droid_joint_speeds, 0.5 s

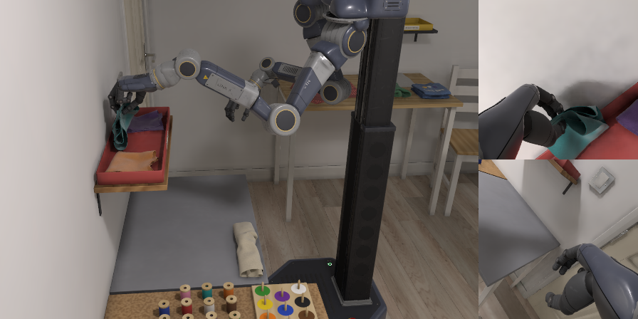R joints 46 -21 -4 114 45 -75 -73, 345 -243 203, 19 8 -98, 89 41 20, 39, tips 15 20 124, 24 74 125, 6 74 125, -10 41 66, -22 39 59. L joints 27 51 -24 73 29 -57 -8, 717 275 444, 43 -5 -90, -89 11 -43, 2, tips 16 -41 122, 23 -58 124, 6 -58 124, -10 -43 56, -22 -42 51. Torso joints 760. Base. Camera 515 1616 942, -8 -89 -44, -100 9 0

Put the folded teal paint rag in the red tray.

[0.00, 0.00, 0.00, 0.00, 0.00, 0.00, 0.00, 0.59, 0.000, 0.000, 0.000, 0.000, 0.000, 0.000, 0.000, 0.000, 0.000, 0.000, 0.000, 0.000, 0.000, 0.000, 0.000, 0.07, -0.11, 0.00, 0.03, 0.24, 0.06, -0.27, 1.00, 0.000, 0.000, 0.000, 0.000, 0.000, 0.000, 0.000, 0.000, 0.000, 0.000, 0.000, 0.000, 0.000, 0.000, 0.000, 0.000, 0.000, 0.000, 0.000]
